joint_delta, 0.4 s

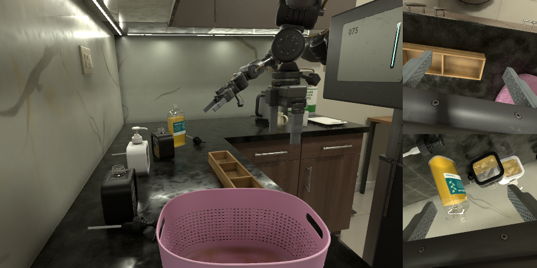R joints 44 96 -69 119 -11 -5 96, 485 -489 178, 76 29 -58, -24 96 17, 110. L joints 128 -3 -129 124 -38 12 -150, 383 50 185, 0 0 -100, 0 100 0, 110. Torso joints 801. Camera 651 585 331, -11 -96 -25, -99 12 -3

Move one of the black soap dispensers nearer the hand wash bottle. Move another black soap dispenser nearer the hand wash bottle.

R495438482508593461411500 L506502503501500506501500 T496
